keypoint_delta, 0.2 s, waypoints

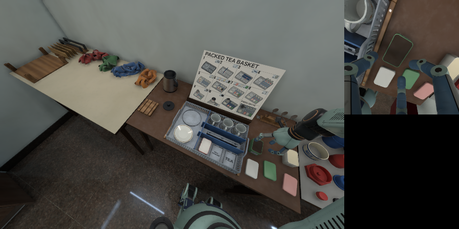R 507 594 186, -1 100 0, 86 1 -51, 56, tips 0 -59 149, 22 12 147, -21 12 146. Base. Head 28 58. Camera 698, 0 85 53, 100 0 0

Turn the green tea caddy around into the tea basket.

R515517500507501498498500501t500500500i499500500m500500500 B500500500
